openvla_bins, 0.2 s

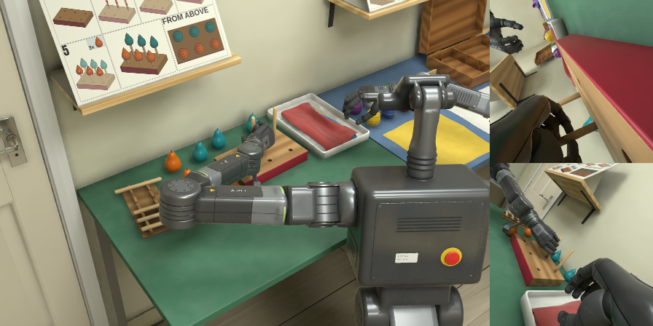R 333 -139 1708, -49 65 57, -86 -44 -25, 26, tips 15 26 125, 21 67 126, 4 68 125, -12 68 122, -27 69 109. L 21 -87 1723, -43 -31 85, -89 30 -35, 2, tips 17 -34 107, 19 -56 108, 6 -45 64, -10 -42 57, -22 -41 52. Base. Camera 1083, 0 -78 -62

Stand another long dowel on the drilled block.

128 128 128 128 128 128 71 128 128 128 128 128 128 128 128 128 128 128 128 128 128 128 128 128 128 128 128 128 0 128 129 128 127 126 130 128 128 128 128 128 128 128 128 128 128 128 128
